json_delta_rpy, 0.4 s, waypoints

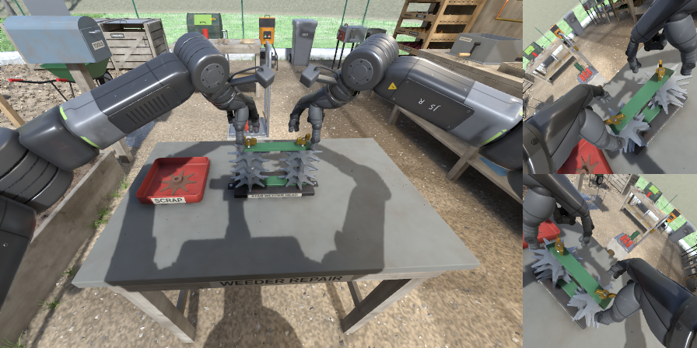R 610 -138 175, -4 10 -99, 95 33 0, 81, tips 15 -2 124, 24 95 126, 6 94 125, -10 40 66, -21 40 59. L 610 7 175, -4 -10 -99, -95 32 0, 81, tips 15 1 124, 23 -95 126, 6 -95 125, -10 -40 66, -22 -39 59. Base. Head -3 34. Camera 152 -5 453, 75 -4 -67, -5 -100 1

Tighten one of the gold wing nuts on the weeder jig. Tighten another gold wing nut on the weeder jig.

{"right": {"position": {"x": 4.4, "y": 1.1, "z": 1.4}, "rotation": {"roll": 2.3, "pitch": 0.7, "yaw": -2.6}, "thumb": {"thumb_x": 0.1, "thumb_y": -0.1, "thumb_z": 0.0}, "index": {"index_x": 0.0, "index_y": 0.2, "index_z": 0.0}, "middle": {"middle_x": 0.0, "middle_y": 0.2, "middle_z": 0.0}, "ring": {"ring_x": 0.0, "ring_y": 0.1, "ring_z": -0.8}, "little": {"little_x": -0.6, "little_y": -0.1, "little_z": -0.7}}, "left": {"position": {"x": 5.3, "y": -0.5, "z": 2.1}, "rotation": {"roll": -2.4, "pitch": 0.7, "yaw": 2.5}, "grip": 0.85, "thumb": {"thumb_x": 0.1, "thumb_y": 0.8, "thumb_z": 0.8}, "index": {"index_x": 0.0, "index_y": -0.2, "index_z": 0.0}, "middle": {"middle_x": -0.1, "middle_y": -0.2, "middle_z": 0.0}, "ring": {"ring_x": 0.0, "ring_y": 0.0, "ring_z": 0.1}, "little": {"little_x": 0.1, "little_y": 0.0, "little_z": 0.1}}, "base": {"forward": 0.1, "left": -0.5, "turn_left": 0.0}, "head": {"pan": -0.1, "tilt": -0.1}}
